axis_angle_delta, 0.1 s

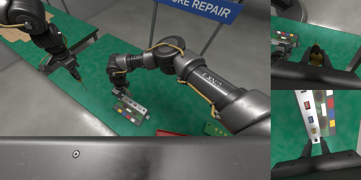R 461 85 861, 0 0 -100, -81 58 0, 27. L 471 301 1074, -1 0 -100, 60 80 0, 32. Base. Head 0 60. Camera 117 0 1528, 50 0 -87, 0 -100 0

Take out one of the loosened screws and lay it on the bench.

right position: -0.1 0.0 0.0; rotation: 0.16 -0.98 -0.07 0.1; gripper: 0.7
left position: 0.0 0.0 0.0; gripper: 0.0
base: 0.0 0.0 0.0
